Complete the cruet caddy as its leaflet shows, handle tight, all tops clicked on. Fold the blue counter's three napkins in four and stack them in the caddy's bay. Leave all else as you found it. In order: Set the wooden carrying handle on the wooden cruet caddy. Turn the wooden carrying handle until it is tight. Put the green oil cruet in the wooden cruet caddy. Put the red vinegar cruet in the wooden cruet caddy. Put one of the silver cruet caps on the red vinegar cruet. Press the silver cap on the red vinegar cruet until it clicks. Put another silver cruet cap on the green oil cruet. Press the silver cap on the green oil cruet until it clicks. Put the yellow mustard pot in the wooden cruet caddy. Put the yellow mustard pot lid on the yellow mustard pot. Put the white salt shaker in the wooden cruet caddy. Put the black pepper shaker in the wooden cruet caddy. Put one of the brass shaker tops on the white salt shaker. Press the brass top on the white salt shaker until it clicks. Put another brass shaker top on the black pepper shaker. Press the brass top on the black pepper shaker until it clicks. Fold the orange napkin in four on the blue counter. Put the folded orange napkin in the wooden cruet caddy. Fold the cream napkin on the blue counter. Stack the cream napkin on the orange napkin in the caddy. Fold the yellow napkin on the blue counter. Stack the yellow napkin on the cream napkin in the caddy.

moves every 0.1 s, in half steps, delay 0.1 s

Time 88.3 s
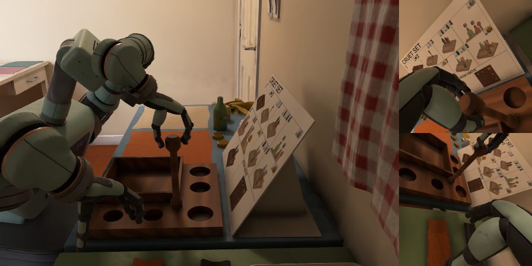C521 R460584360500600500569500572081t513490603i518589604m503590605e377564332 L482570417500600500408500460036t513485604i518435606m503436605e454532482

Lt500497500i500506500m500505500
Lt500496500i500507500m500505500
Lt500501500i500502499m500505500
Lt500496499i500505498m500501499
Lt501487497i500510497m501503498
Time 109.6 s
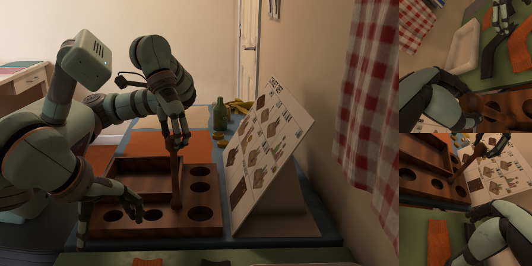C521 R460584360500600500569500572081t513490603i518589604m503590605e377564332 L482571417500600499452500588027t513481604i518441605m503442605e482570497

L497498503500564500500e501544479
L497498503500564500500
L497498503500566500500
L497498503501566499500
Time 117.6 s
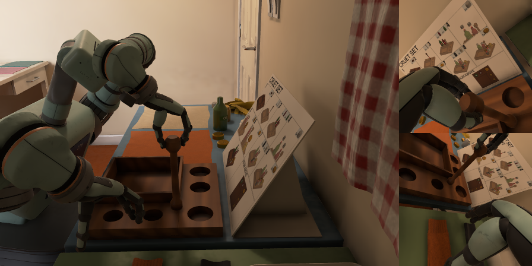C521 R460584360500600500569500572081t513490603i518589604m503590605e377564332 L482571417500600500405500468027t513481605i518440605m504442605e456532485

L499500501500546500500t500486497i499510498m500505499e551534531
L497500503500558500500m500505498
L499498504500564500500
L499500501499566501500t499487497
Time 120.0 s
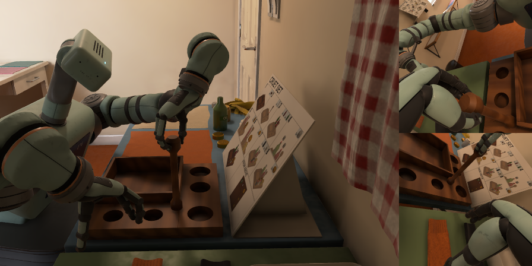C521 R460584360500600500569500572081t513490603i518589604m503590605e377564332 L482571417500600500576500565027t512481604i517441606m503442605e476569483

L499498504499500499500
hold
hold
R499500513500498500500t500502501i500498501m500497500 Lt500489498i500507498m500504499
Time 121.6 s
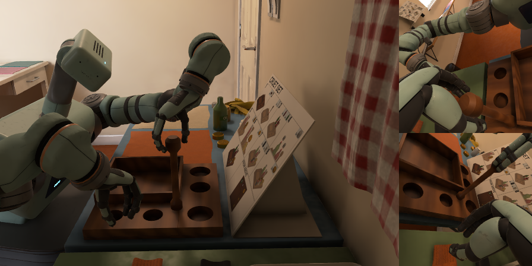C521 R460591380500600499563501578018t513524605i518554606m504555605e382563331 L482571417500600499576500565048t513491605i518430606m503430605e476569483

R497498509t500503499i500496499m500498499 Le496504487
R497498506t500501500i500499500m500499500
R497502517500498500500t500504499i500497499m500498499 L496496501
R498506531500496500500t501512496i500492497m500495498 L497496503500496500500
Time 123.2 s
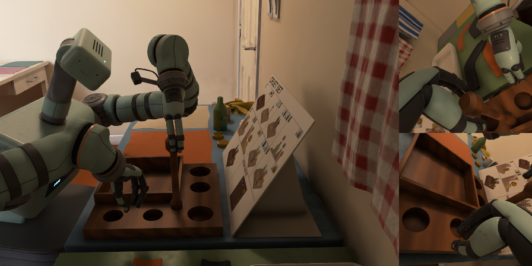C521 R459600401500600500556500583011t513528604i518552605m504551605e396562331 L482571417500600500466500594048t513491605i518430606m504430605e482567499

R496514518 L497496503500434500500e489454503
R496514516 L497496503500434500500
R499514513 L499496501500432500500
R499512510 L497494503500432500500
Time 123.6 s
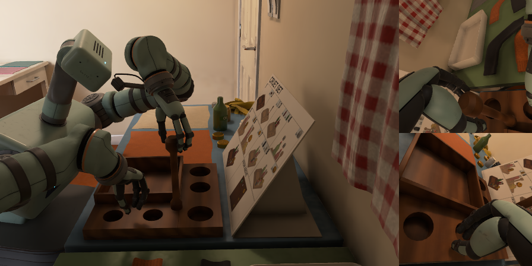C521 R459604405500600500556500583011t513528604i518552605m504551605e399563331 L482571417500600500424500565048t513491605i518430606m504430605e477554499

R497512506 L497496503499434499500
R497512503 L497496503499434499500
R499512504 L497496503500432500500e454452464
R499510501 L499496501500432500500
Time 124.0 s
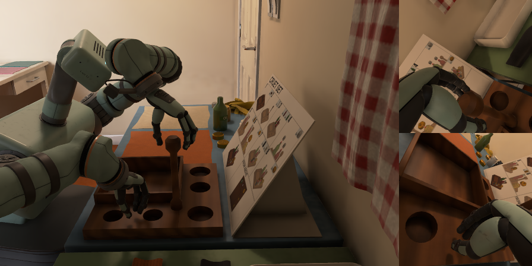C521 R459607406500600500556500583011t513528604i518552605m504551605e399563331 L482571417500600500402500518048t513491605i518430606m504430605e467540493

R499508501 L499496501499434499500
R499508501 L497496503499438499500
R497508503 L497496503500452500500
R499510501 L499496501500466500500e477500469
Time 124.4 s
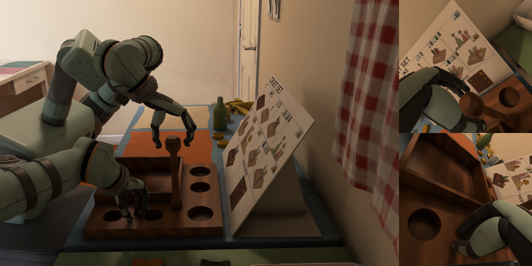C521 R459609406500600500556500583011t513527604i518551605m504551605e399564331 L482571417500600500405500470048t513491605i518430606m504430605e455532484

R499510501m500501500
hold
L500498503500500500500
L499496501
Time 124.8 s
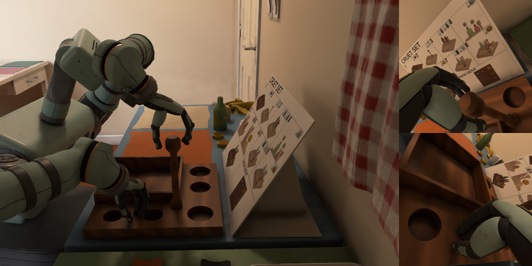C521 R459609406500600500556500583011t513527604i518551605m504551605e400564331 L482571417500600500408500460048t513491605i518430606m504430605e454532482

Rt500499501
hold
Lt500496500i500504500m500505500
hold
Lt500496500m500505500
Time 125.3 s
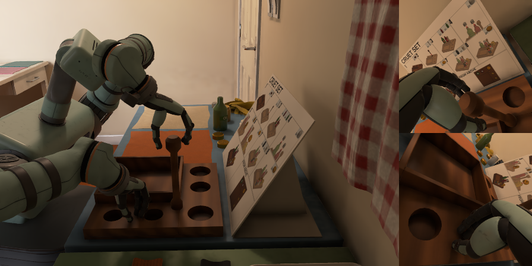C521 R459609406500600500556500583011t513528604i518552605m504552605e400564331 L482571417500600500408500460043t513489605i518433606m504434605e454532482

Rt500497501 Lt500496500i500505500m500505500
Lt500496500i500506500m500505500
Lt500496500i500506500m500505500
Rt500496501i500499500 Lt500495500i500507500m500505500
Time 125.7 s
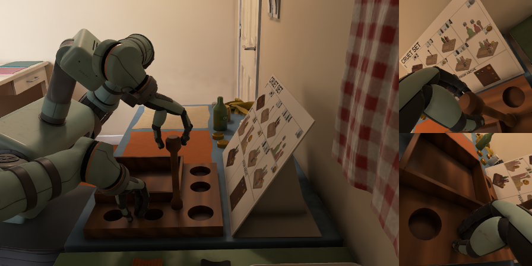C521 R459609406500600500556500583011t513529604i518552605m504552605e400564331 L482571417500600500408500460034t513485605i518438606m504439606e454532482

Lt500495500i500501500m499500500
Lt500495500
Rt500496501 Lt500496499i500506499m500502499
Rt500495501 Lt501485496i500516496m500508498
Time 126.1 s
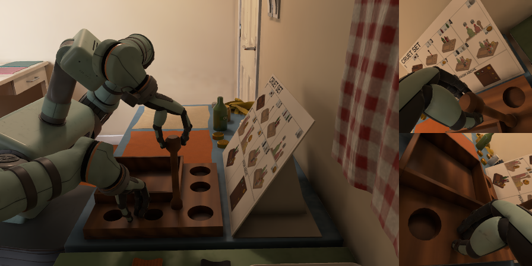C521 R459609406500600500556500583011t513528604i518552605m504552605e400564331 L482570417500600500408500460029t513481605i518439606m503440605e454532482

Lt502474491i499523493m501512496
Lt503469488i499525491m501513496
Rt500495501i500499501 Lt503469487
hold
Rt500495501
Ri500501500
hold
Ri500502500
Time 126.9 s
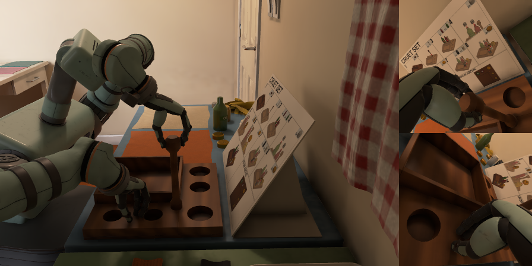C521 R459609406500600500556500583012t513527604i518551605m504552605e399564331 L482571417500600500408500460026t513480604i519441606m504442605e454532482

L500498500
Ri500502500
hold
Lt504469488
hold
hold
Ri500502501
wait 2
L499498501500506500500
L499498501500516500500
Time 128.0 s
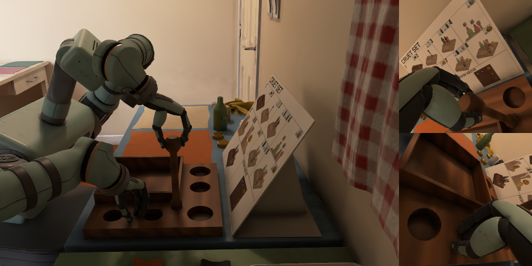C521 R459609406500600500556500583012t513527604i518551605m504552605e400564331 L482571417500600500408500461026t513480604i519441606m504442605e455532482

Rt499495501 L501498501500530500500
Ri500503501 L501498501500542500500
L499498501499546501500e550534532
L499498501499548501500
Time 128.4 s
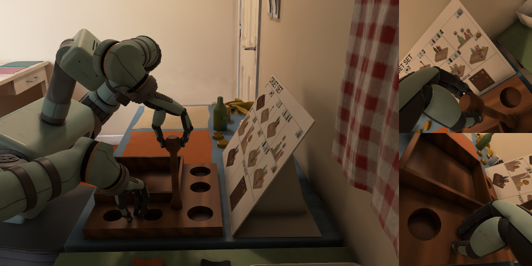C521 R459609406500600500556500583012t513527604i518551605m504552605e399564331 L482571417500600500401500485026t513480604i519441606m504442605e463536489

L500498500500550500500
L500498500500550500500
Ri500504501 L499498501500548500500
L497498500500548500500e538554518
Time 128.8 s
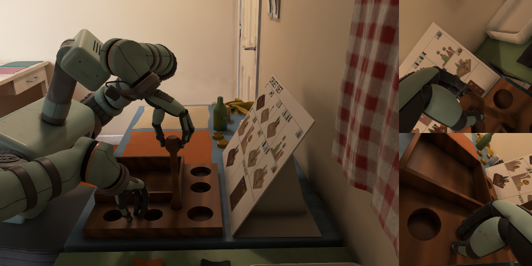C521 R459609406500600500556500583012t513527604i518551605m504552605e399564331 L482571417500600500403500522025t517480604i519441606m504444605e472545495

L499498499500544500500
Ri500505501 L497498500500534500500
L497498500499520501500t495469488i498524491m501508497
hold
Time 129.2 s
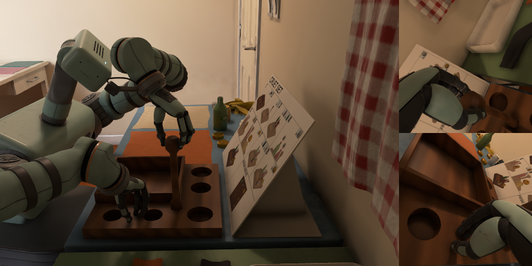C521 R459609406500600500556500583012t514527604i518551605m504552605e399564331 L482571417501600500413501549024t521480604i518441606m503445605e476553497

Rt498495501 Lt492469488
L497498500501502501500
Rt497495502
Rm500499500 Lt491469487m501509496
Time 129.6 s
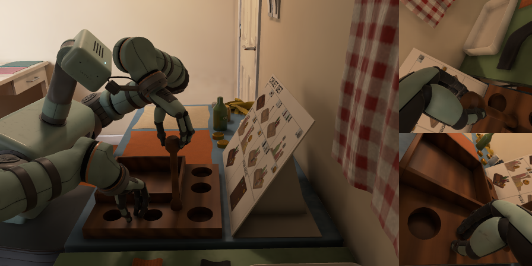C521 R459609406500600500556500583012t514527604i518551605m504552605e399564331 L482571417500600500414500550025t520480604i515441605m503444605e477553497

L496498501500500500500
hold
Rt496494501 Lt490470487
Rm500501500 L499498501500504500500
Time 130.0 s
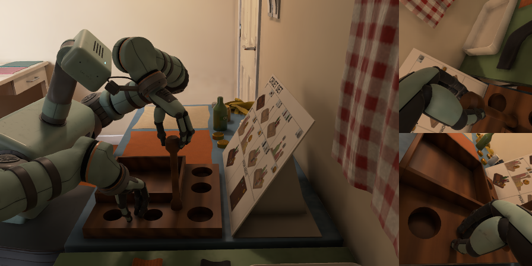C521 R459609406500600500556500583011t514528605i518553606m504551605e399564331 L482571417501600500414500550025t519480604i515441606m503444605e476553497

Rt495493500 L499498501500512500500
Ri501501500 L499498501500524503500t490470487i502525491
L499498501500536503500
Rt496493501 L497498503500546500500t489470487e520554500
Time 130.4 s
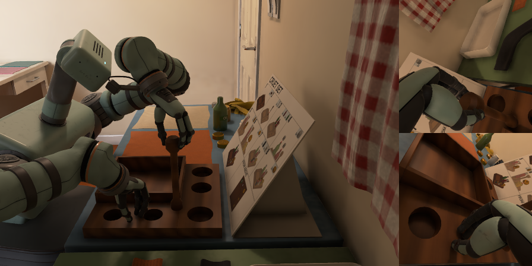C521 R459609406500600500556500583013t513527604i518553605m504552605e399564331 L482571417500600500421500561025t518480604i515441606m503443605e479558498

Ri500500501 L496498501500550500500
Rt500503499i499497499m500498499 L494498500500552500500
Rt501512497i499493498m500496499 L493498499500552500500t498473489i502526490
Rt501518494i499491496m500495498 L487498496501552501500t507485495i502527489
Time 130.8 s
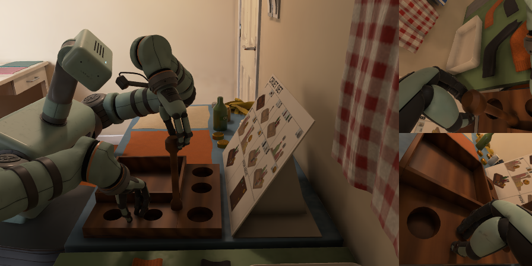C521 R459609406499600500556501583013t513526604i518551605m504551605e399564331 L483571417501600500447501585006t500464598i515443605m504448603e482568498

Rt500517494i500492497m500496498 L483496497501552501500t515488496i501523491m500506498
Rt499511496 L486496500500548500500t514492499i501517494m500506499e501536482
Rt500503499i500499500m500500501 L490498504499540501500
Rt500501500i500500501m500501501 L490498504501528501500t511493499i503516494m500509498
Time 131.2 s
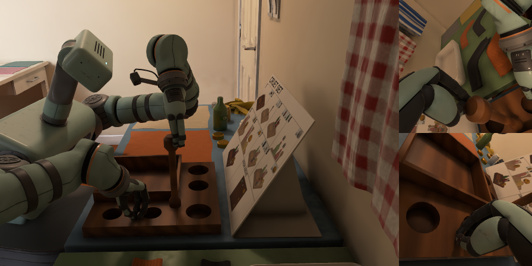C521 R459610406500600500556500583000t514538601i518545602m504546602e399564331 L483571416501600499481501598000t504454595i514454603m504450604e482574495

Rt500499500i500501501m500502501 L489500506501514501500t510492497i503518492m500511496
Rt499497501i500502501 L489500506
Rt499496502i500503502m500503502 Lt510491496i502519492m500512495
Rt499495502
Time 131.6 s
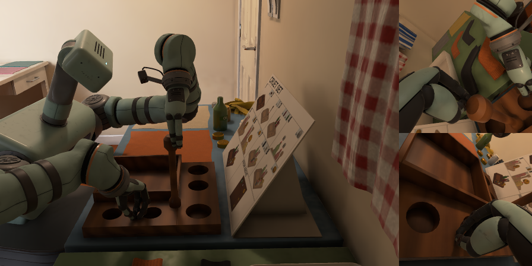C521 R459610406500600500556500583000t514536601i518545603m504547603e399564331 L483570416500600500490500599000t506454596i515454604m504450605e482574494

Rt499494502i500504502m500504502 L489500506500504500500t509490496i501520491
Rt499494502 L486500506500512500500
Rt499494502i500505502 L487500507501524501500t508491495i499519490m499513494
Rt499494502 L489500506501536501500
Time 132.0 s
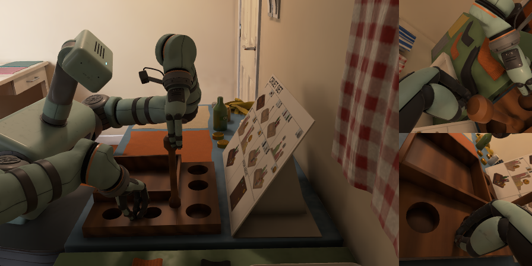C521 R459610406500600500556500583000t514535602i518546603m504548604e399564331 L483570416501600499496501600000t507453597i516455605m504450606e482575493

L489500506500546500500m500513494
Rt499494502 L489498509500550500500
L493498510501550501500t508490495i500520490m502514493
L494498509501550501500t507491495
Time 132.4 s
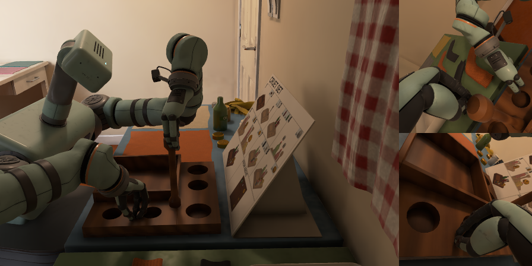C521 R459610406500600500556500583001t513534602i518547604m504549604e399564331 L482571416500600499529501596000t509452596i516455605m503450606e480576489

L493498510501550499500e485492469
L493498510501550499500
L493498510501548501500
L494498511501538501500e489472486
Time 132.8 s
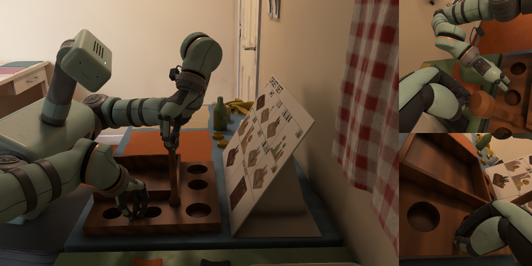C521 R459610406500600501556500583003t513534603i518548604m504550604e399564331 L482571416500600499562500578000t509451596i516456605m504450606e477572483

Rt500495501 L496498510500528500500e491476492
Lt506494497i500516492m500513494
L496496513501504499500t505501501i500511495m500510495
Lt504508504i501505499m499508497
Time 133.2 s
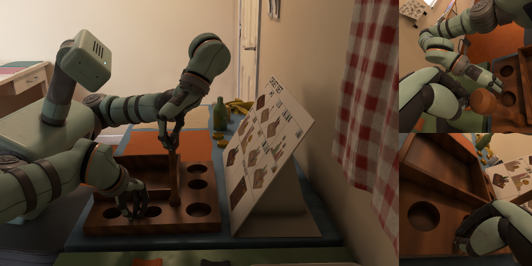C521 R459610406500600501556499583005t513532603i518548604m504550604e400564331 L482571415500600499575501567000t509452597i516457604m504450607e476569483

L497498511t503514506i502500501m499504498
Lt504513505
Rt500498501 Lt503511504
Ri500502501 L501498504t502514503i502494501m500494500
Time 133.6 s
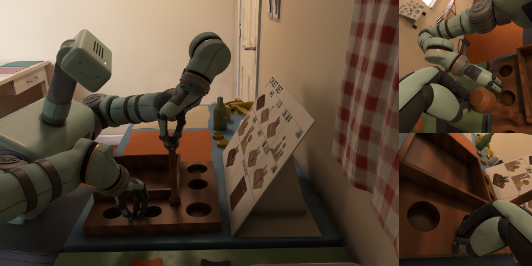C521 R459610406500600501556500583005t513532603i518548604m504550604e400564331 L482570416500600499575500566000t510461601i517454606m503453605e476569483

L507498499t502525504i501481502m500486501
L508500494t502529502i501478500m500476500
Rt500498501 L508500489t501523501i500477499
Rt500498501i500503501 L507500490i499486498m500485499
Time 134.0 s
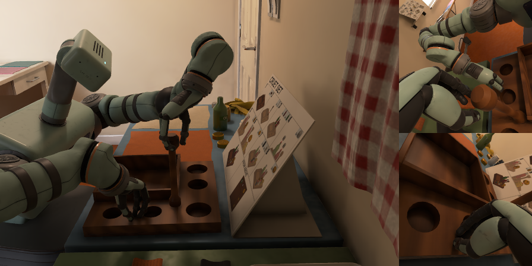C521 R459609406500600500556500583005t513531603i518547604m504550604e399564331 L484571415500600500575500566037t512486605i519437607m503437606e474566480

L504498496t501506500i499493498
Rt500497501i500503501 L501498499
Lm500499500
hold
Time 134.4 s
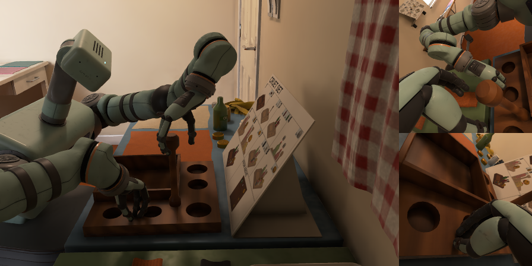C521 R459609406500600500556500583005t513531603i518548604m504550604e399564331 L485571413500600500575500566056t513495604i518427605m503426605e472565478

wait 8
L499498504
L494498509
L489498514
L487498516
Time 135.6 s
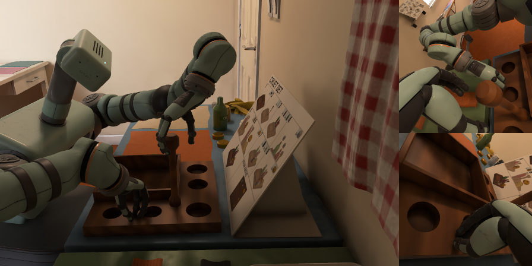C521 R459609406500600500556500583005t513532603i518548604m504550604e399564331 L484571414500600500575500566057t513495604i518426605m503426605e474567480

L489498514
L489500511
L492498509
L496498507
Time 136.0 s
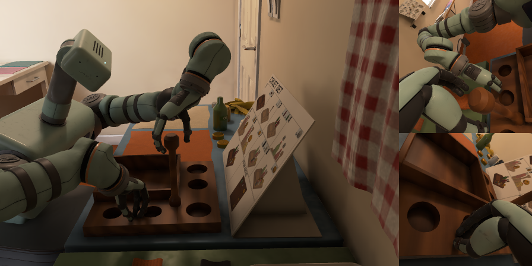C521 R459609406500600500556500583005t513532603i518548604m504550604e399564331 L482571416500600500575500566057t513495604i518426605m503426605e476569483

hold
hold
L500498503500498500500
L495498514500490500500
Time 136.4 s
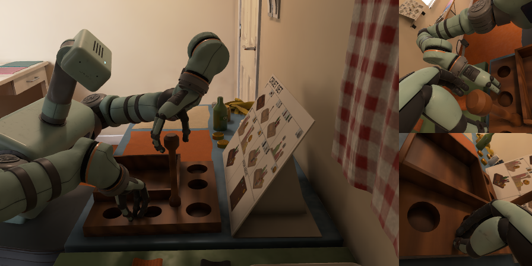C521 R459609406500600500556500583005t513532603i518548604m504550604e399564331 L482571417500600500575500567057t513495604i518426605m503426605e476569483

L490498524500482500500
L495498520499472501500
L497498509499462501500
L499498501501448501500
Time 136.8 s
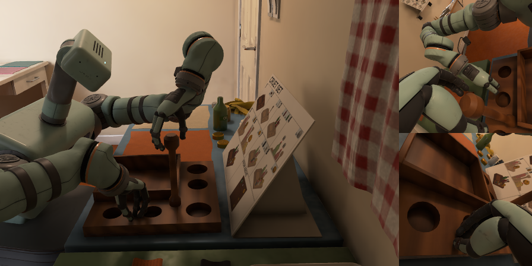C521 R459609406500600500556500583005t513531603i518548604m504550604e399564331 L481571420500600499562500579057t513495604i518426605m503426605e480574490

L499498501501434501500e513516530
L500498503500428500500
L500498503500428500500
L499498501500426500500
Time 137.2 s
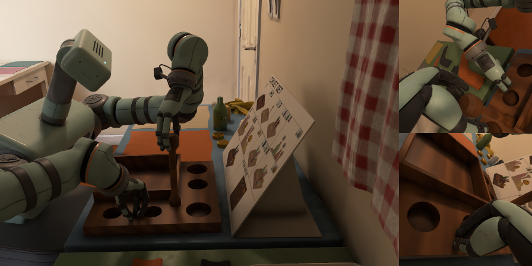C521 R459609406500600500556500583005t513531603i518548604m504550604e399564331 L481571420500600501516499599057t513495604i518426605m503426605e483574498

L499496501500426500500e502476524
L500496500499428501500
L500498500497428500500
L499498501500426500500
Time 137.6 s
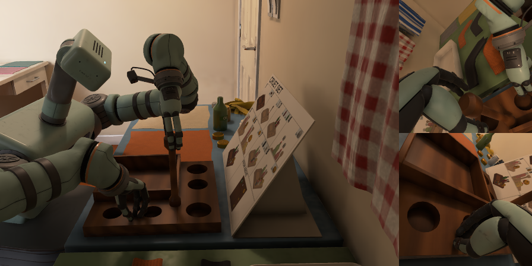C521 R459609406500600500556500583005t513531603i518548604m504550604e399564331 L480571420500600500461500592057t513495604i518426605m503426605e482565503

L499498501500426500500
L499498501500426500500e476438490
L499498501500426500500
L500496500500426500500
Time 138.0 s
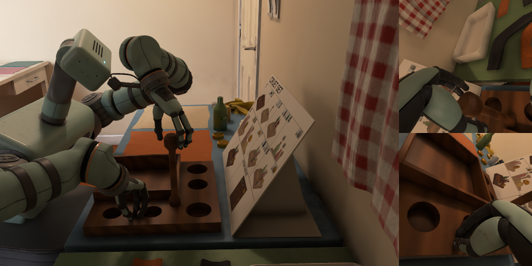C521 R459609406500600500556500583005t513531603i518548604m504550604e399563331 L480571420500600500417500556057t513495604i518426605m503426605e476550501

L500496500500426500500
L499496501499426499500
L500496503499430499500
L500498503500442500500
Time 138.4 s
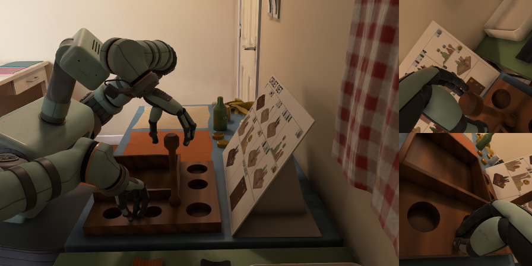C521 R459609406500600500556500583005t513532603i518548604m504550604e399563331 L480571420500600500400500502057t513495604i518426605m503426605e463534494

L500498500500458500500
L500496500499480499500
L499498501499494499500
hold
